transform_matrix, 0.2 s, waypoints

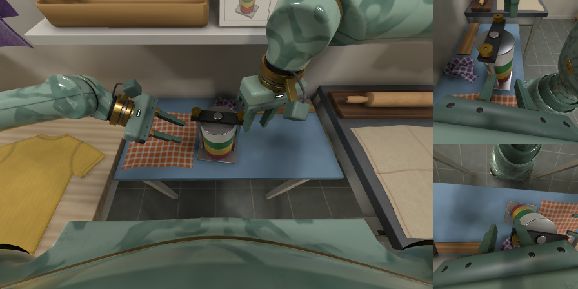R 377 -97 218, -2 7 -100, -30 95 7, 38. L 386 104 172, 2 -78 -62, -97 12 -19, 40. Base. Camera 160 0 506, 48 0 -88, -1 -100 0
right matrix: -0.955 -0.297 -0.023 0.377 -0.298 0.952 0.065 -0.097 0.002 0.069 -0.998 0.218; gripper: 0.038
left matrix: -0.221 -0.975 0.023 0.386 -0.609 0.120 -0.784 0.104 0.762 -0.187 -0.620 0.172; gripper: 0.040
base: 0.000 0.000 0.000

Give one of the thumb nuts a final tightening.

right matrix: -0.866 -0.501 0.007 0.380 -0.501 0.866 0.005 -0.092 -0.009 0.001 -1.000 0.218
left matrix: -0.098 -0.994 -0.050 0.400 -0.478 0.091 -0.874 0.104 0.873 -0.061 -0.484 0.161
